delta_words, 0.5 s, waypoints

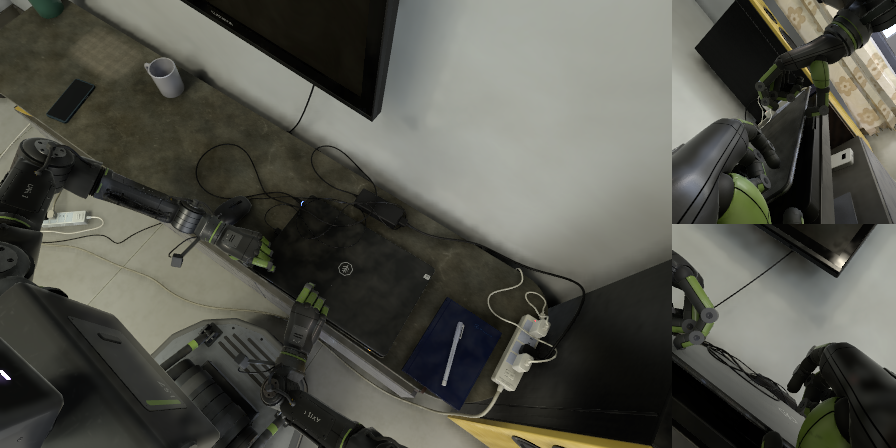R -57 973 214, 24 66 71, 20 -75 63, 26, tips 20 18 107, 17 74 108, 6 44 74, -10 40 66, -21 39 59. L -173 1001 291, 50 83 -23, -76 55 35, 26, tips 19 -18 106, 16 -75 108, 6 -44 75, -10 -40 66, -21 -39 60. Camera 1029, 0 93 38, 100 0 0

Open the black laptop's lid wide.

R left 1 up 7 away 3 tipleft 1 close 16t501505494i500500500m500500500r500500500l500500500 L down 5 near 1 tipaway 0 close 5t498497500i501503499m500500495r500500495l500500496
